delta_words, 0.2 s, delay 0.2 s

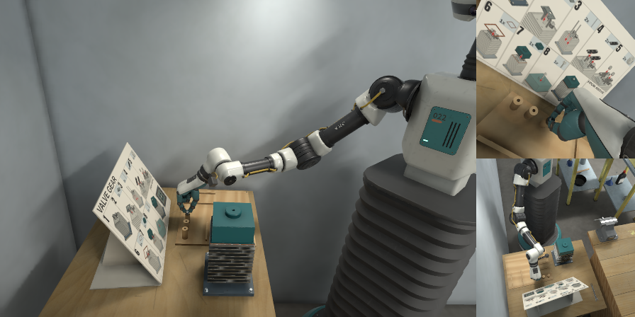R -134 640 880, 0 100 0, -100 0 -6, 0, tips 15 38 124, 16 57 125, 6 44 67, -9 41 59, -21 40 54. Base. Camera 698, 3 43 90, 100 -8 0

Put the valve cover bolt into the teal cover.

R right 16 up 58 near 24 tipaway 0 open 1t502515494i502486495m500500497r499501498l500501498 B500500500
